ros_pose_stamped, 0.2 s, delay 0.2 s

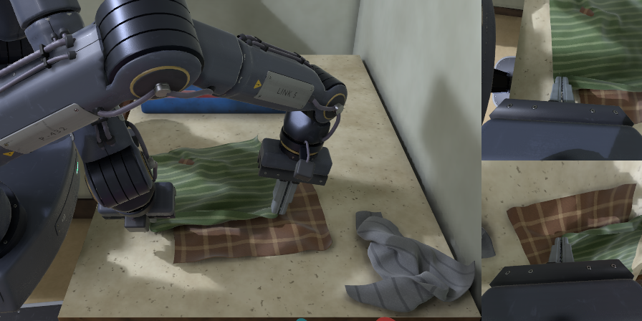R 539 -74 42, -20 3 -98, -98 8 20, 2. L 313 -62 30, 6 56 -83, 99 -10 1, 2. Base. Camera 398 -712 611, 9 80 -59, 99 -11 0
right_pose: {position: {x: 0.5389, y: -0.0744, z: 0.0416}, orientation: {x: 0.672, y: -0.733, z: -0.076, w: 0.065}}
right_gripper: {position: 0.0019}
left_pose: {position: {x: 0.3133, y: -0.0616, z: 0.0298}, orientation: {x: -0.708, y: -0.642, z: -0.222, w: 0.194}}
left_gripper: {position: 0.0015}
base: {forward: 0.0000, left: 0.0000, turn_left: 0.000}

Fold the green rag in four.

right_pose: {position: {x: 0.5389, y: -0.0742, z: 0.0416}, orientation: {x: 0.672, y: -0.734, z: -0.076, w: 0.065}}
right_gripper: {position: 0.0030}
left_pose: {position: {x: 0.3131, y: -0.0622, z: 0.0302}, orientation: {x: -0.708, y: -0.642, z: -0.222, w: 0.194}}
left_gripper: {position: 0.0295}
